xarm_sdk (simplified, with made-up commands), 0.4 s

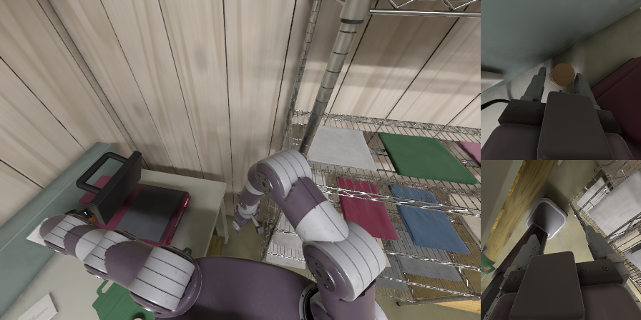R 333 46 120, 3 3 -100, 77 -64 0, 94. L 266 821 50, 49 39 -78, 73 -68 11, 57. Base. Camera 20 18 868, 67 11 -74, 16 -99 0
right.set_servo_cartesian([333.3, 45.6, 119.7, 179.8, -2.1, 50.6])
right.set_gripper_position(846)
left.set_servo_cartesian([265.5, 821.0, 50.3, 171.9, -38.0, 52.1])
left.set_gripper_position(512)
base.move(0.0, 0.0, 0.0)

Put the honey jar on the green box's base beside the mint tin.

right.set_servo_cartesian([333.2, 45.5, 119.6, 179.8, -2.1, 50.6])
left.set_servo_cartesian([272.5, 824.0, 40.1, 171.9, -38.1, 52.0])
base.move(-0.1, -0.1, 0.0)
